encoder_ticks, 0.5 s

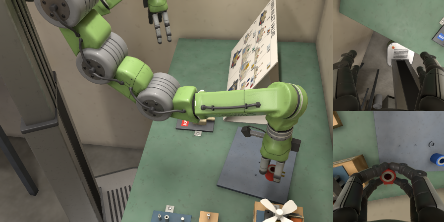R joints 33 16 25 65 130 134 45, 491 -469 103, 1 0 -100, 63 78 0, 0, tips 20 -6 142, 18 8 143, -18 15 146, -18 -16 146. L joints 2 -53 82 88 110 160 -162, 349 205 190, 0 0 -100, 0 -100 0, 126, tips 18 74 147, 18 -74 147, -18 -74 147, -18 74 147. Torso joints 831. Base. Camera 136 -987 908, 12 72 -69, 96 -25 -9
2429,2234,2335,2785,3529,3576,2565,0,20,-6,142,18,8,143,-18,15,146,-18,-16,146,2067,1448,2977,3049,3295,3865,205,126,18,74,147,18,-74,147,-18,-74,147,-18,74,147,831,0,0,2048

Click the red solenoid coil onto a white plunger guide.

2337,2003,2577,2837,3426,3714,1973,0,19,5,136,18,-15,130,-18,-16,128,-18,17,129,2067,1449,2977,3048,3296,3865,205,126,18,74,147,18,-74,147,-18,-74,147,-18,74,147,831,0,0,2048
